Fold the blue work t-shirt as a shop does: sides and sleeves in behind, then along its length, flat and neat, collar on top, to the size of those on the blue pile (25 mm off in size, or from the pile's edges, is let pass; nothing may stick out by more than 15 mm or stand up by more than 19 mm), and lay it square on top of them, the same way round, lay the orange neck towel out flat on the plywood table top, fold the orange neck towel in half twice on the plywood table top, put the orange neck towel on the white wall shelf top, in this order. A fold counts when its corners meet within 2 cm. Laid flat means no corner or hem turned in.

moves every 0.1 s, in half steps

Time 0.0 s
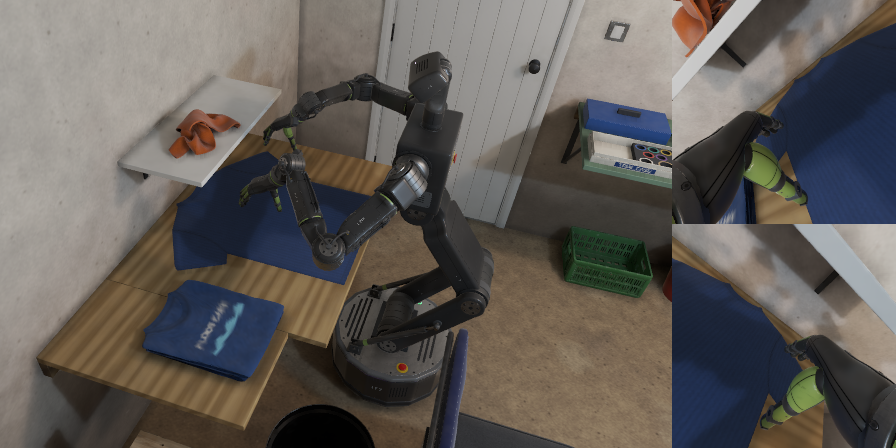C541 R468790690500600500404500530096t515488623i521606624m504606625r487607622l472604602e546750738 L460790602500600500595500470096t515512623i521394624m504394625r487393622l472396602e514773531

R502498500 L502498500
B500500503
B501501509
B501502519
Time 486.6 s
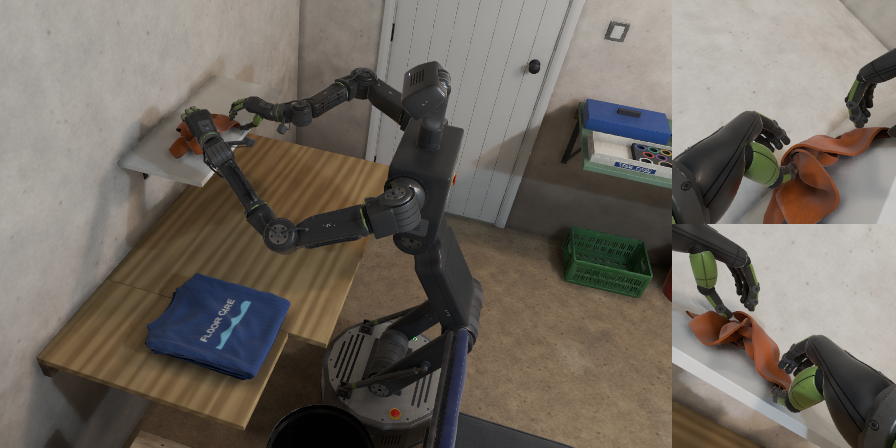C541 R435742646431571516431429515029t515525624i521569625m504569625r488570621l472572609e539723692 L411729620459557571529582451030t515476624i521431626m504430626r487430621l472428609e483753523

R494500501 L495498508
R494500501 L497500508
R494498503 L495500508
R494496503 L495498506
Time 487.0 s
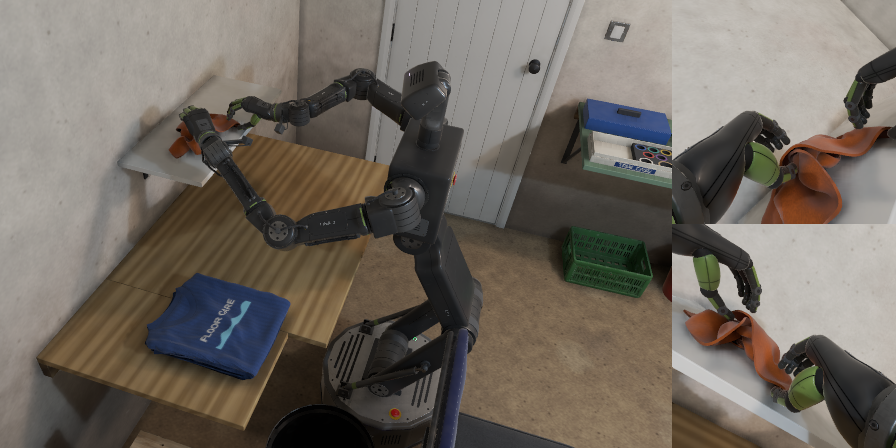C541 R434742646431571516431429515029t515525624i521569625m504569625r488570621l472572609e539723691 L409730622459557571529582451030t515476624i521431626m504430626r487430621l472428609e483753525

R494498503 L495496506
R494498503 L494496503
R494498503 L494496503
R494498501 L494496503
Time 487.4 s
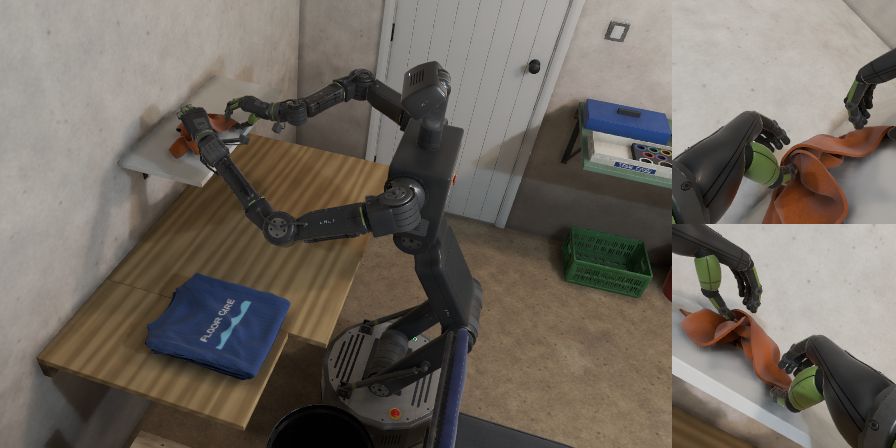C541 R432742647431571516431429515029t515525624i521569625m504569625r488570621l472572609e538723691 L407730623459557571529582451030t515476624i521431626m504430626r487430621l472428609e482752528

R494498501 L494496503
R496496502 L494496503
R496496502 L496498502
L500498502
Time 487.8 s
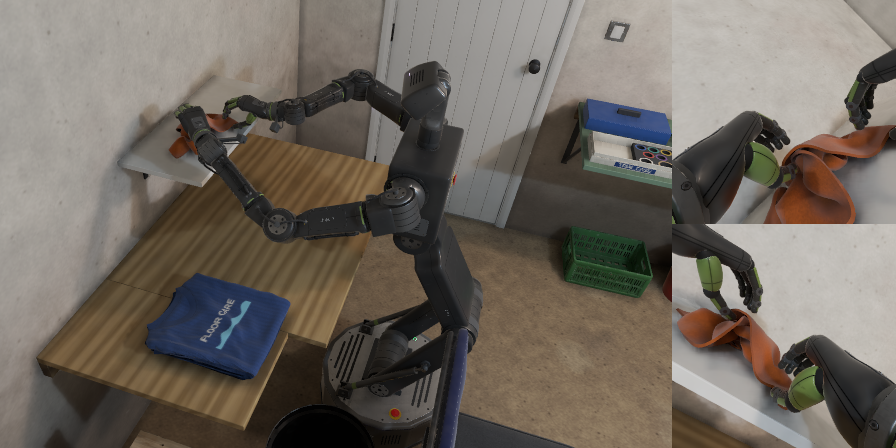C541 R430742648431571516431429515029t515525624i521569625m504569625r488570621l472572609e537723690 L405730624459557571529582451030t515476624i521431626m504430626r487430621l472428609e482751530

R500498500 L500498500
L502496498
hold
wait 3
R504498500 L502496500
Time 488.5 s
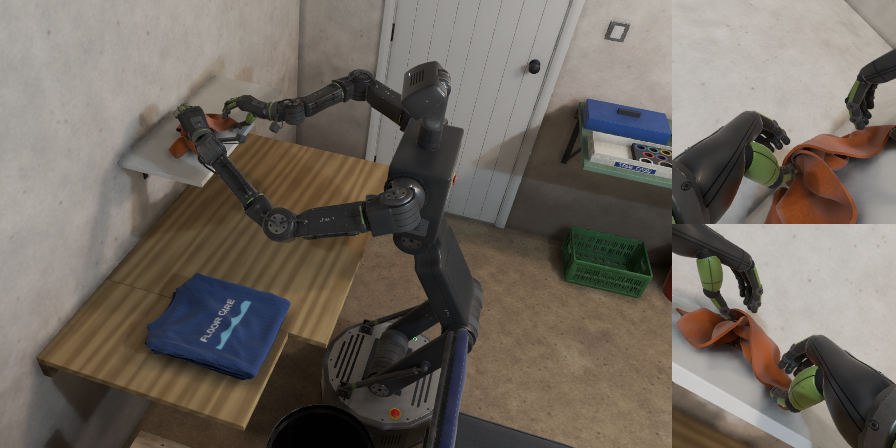C541 R430742648431571516431429515029t515525624i521569625m504569625r488570621l472572609e537723690 L404729624459557571529582451030t515476624i521431626m504430626r487430621l472428609e482751531

R504500502
R504502504 L502494500
R502500504 L500494500
L500494502
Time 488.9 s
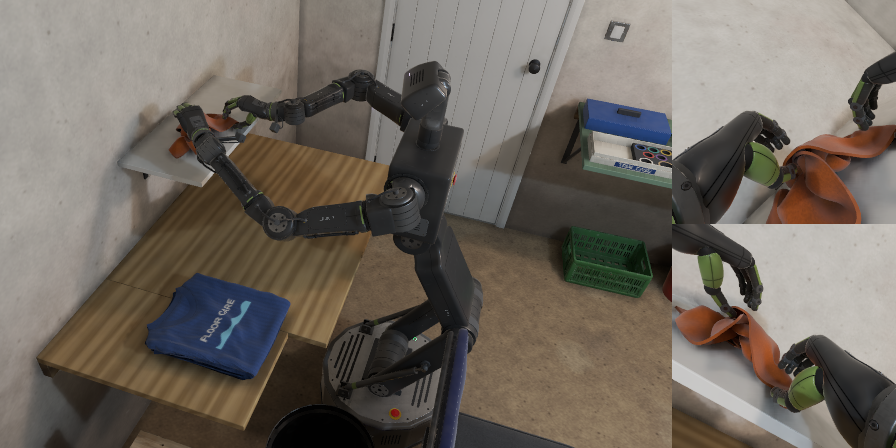C541 R430743649431571516431429515029t515525624i521569625m504569625r488570621l472572609e538724690 L404729624459557571529582451030t515476624i521431626m504430626r487430621l472428609e482750532

R500498502 L500496502
R498498502 L500496502
R496496502 L500494500
R496496500 L500494500
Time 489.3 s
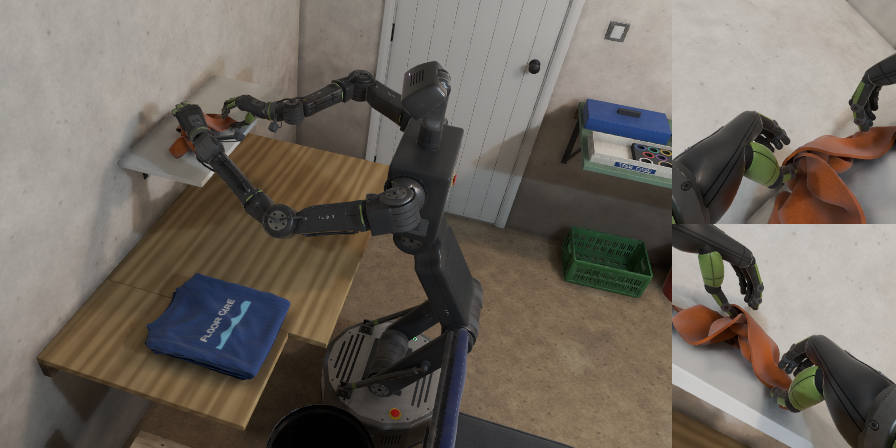C541 R429743649431571516431429515029t515525624i521569625m504569625r488570621l472572609e538724690 L403728625459557571529582451030t515476624i521431626m504430626r487430621l472428609e482749533

R496496500 L500496500
R496496502 L500496502
R496498502
R498498500 L502498500
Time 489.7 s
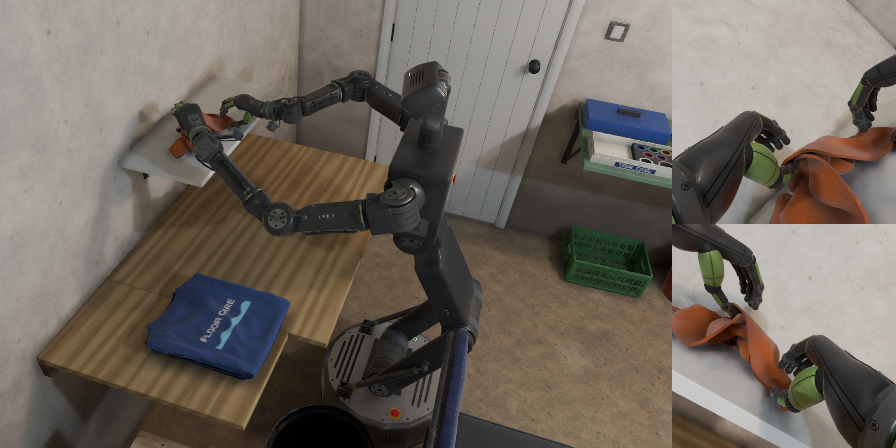C541 R427742650431571516431429515029t515525624i521569625m504569625r488570621l472572609e537724690 L402728625459557571529582451030t515476624i521431626m504430626r487430621l472428609e482749534

R500498500
R500496500
L504496498
hold
hold
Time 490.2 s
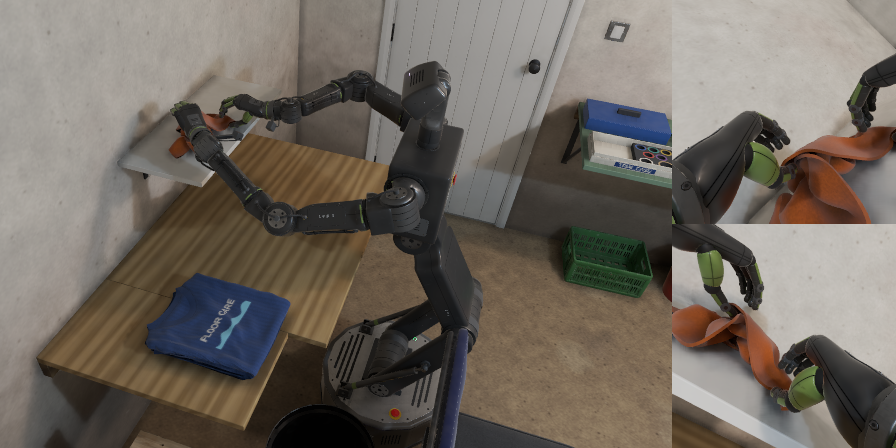C541 R427742650431571515431429515029t515525624i521569625m504569625r488570621l472572609e537724690 L402728625459557571529582451030t515476624i521431626m504430626r487430621l472428609e482749535

R502498498498500498500
R502498498497500494500 L504496498
R500496500497500490500
R498496500498500486500e491476489 L502494496
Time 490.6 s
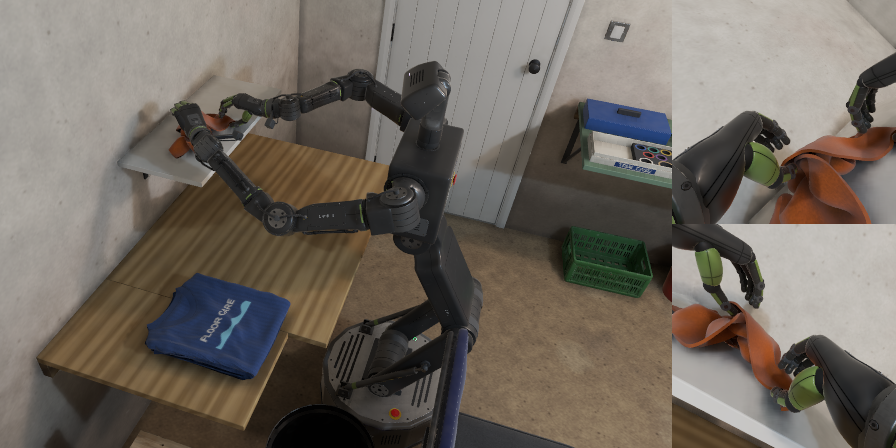C541 R427742650435575514427434517029t515525624i521569625m504569625r488570621l472572609e537723689 L402728625459557571529582451030t515476624i521431626m504430626r487430621l472428609e482748535

R498498500496500481500 L502494496
R498498500496500479500 L502494496
R498500500496500479500 L502496496
R498498500496500481500 L502492496
